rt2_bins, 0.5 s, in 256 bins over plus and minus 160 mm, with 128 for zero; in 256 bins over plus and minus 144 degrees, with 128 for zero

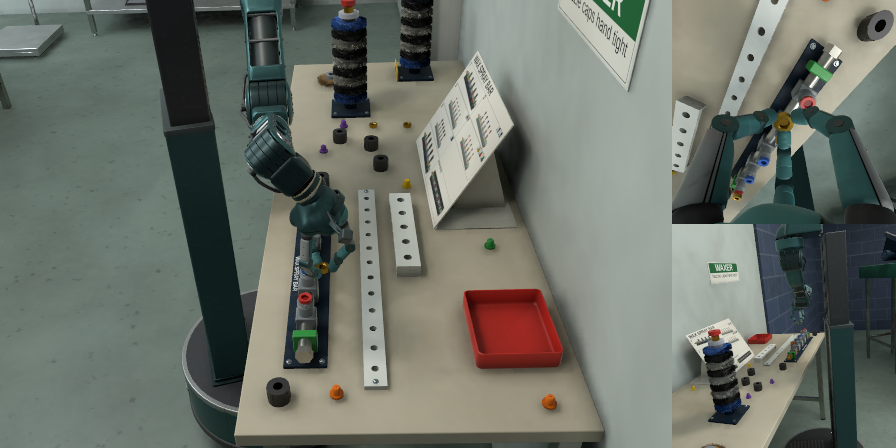R 71 -532 150, 1 0 -100, -97 25 -1, 19, tips 0 -19 152, 16 9 152, -15 9 152. Base. Camera -112 -1436 895, 19 79 -58, 97 -25 -3

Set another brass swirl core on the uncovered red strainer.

0 103 121 116 128 128 128 247 128 128 128 128 128 128 128 128 128 128 128 128
